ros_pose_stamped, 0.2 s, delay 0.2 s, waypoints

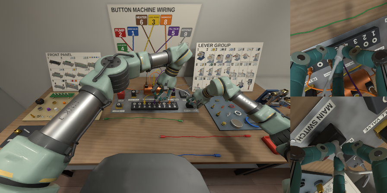R 592 -312 56, 45 15 -88, 83 29 47, 12, tips 0 -14 143, 11 8 145, -11 8 145. L 519 -78 164, -6 28 -96, -20 94 29, 9, tips 0 14 144, 9 -7 144, -10 -7 145. Base. Head 0 42. Camera 110 -3 549, 73 0 -68, 0 -100 0
right_pose: {position: {x: 0.5925, y: -0.3123, z: 0.0556}, orientation: {x: 0.561, y: 0.791, z: 0.197, w: 0.143}}
right_gripper: {position: 0.0117}
right_thumb: {thumb_x: 0.0000, thumb_y: -0.0141, thumb_z: 0.1434}
right_index: {index_x: 0.0112, index_y: 0.0078, index_z: 0.1446}
right_middle: {middle_x: -0.0115, middle_y: 0.0076, middle_z: 0.1450}
left_pose: {position: {x: 0.5191, y: -0.0776, z: 0.1638}, orientation: {x: 0.104, y: -0.984, z: -0.146, w: 0.015}}
left_gripper: {position: 0.0089}
left_thumb: {thumb_x: 0.0000, thumb_y: 0.0144, thumb_z: 0.1441}
left_index: {index_x: 0.0088, index_y: -0.0066, index_z: 0.1440}
left_middle: {middle_x: -0.0098, middle_y: -0.0069, middle_z: 0.1449}
base: {forward: 0.0000, left: 0.0000, turn_left: 0.000}
head: {pan: -0.001, tilt: 0.741}

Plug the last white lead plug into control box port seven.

right_pose: {position: {x: 0.5770, y: -0.3184, z: 0.1005}, orientation: {x: 0.525, y: 0.822, z: 0.175, w: 0.134}}
right_gripper: {position: 0.0100}
right_thumb: {thumb_x: 0.0000, thumb_y: -0.0133, thumb_z: 0.1428}
right_index: {index_x: 0.0113, index_y: 0.0083, index_z: 0.1443}
right_middle: {middle_x: -0.0121, middle_y: 0.0082, middle_z: 0.1444}
left_pose: {position: {x: 0.5243, y: -0.0806, z: 0.1606}, orientation: {x: 0.123, y: -0.985, z: -0.124, w: 0.008}}
left_gripper: {position: 0.0000}
left_thumb: {thumb_x: 0.0000, thumb_y: 0.0104, thumb_z: 0.1422}
left_index: {index_x: -0.0062, index_y: -0.0034, index_z: 0.1353}
left_middle: {middle_x: 0.0069, middle_y: -0.0024, middle_z: 0.1360}
base: {forward: 0.0001, left: 0.0000, turn_left: -0.001}
head: {pan: -0.003, tilt: 0.741}
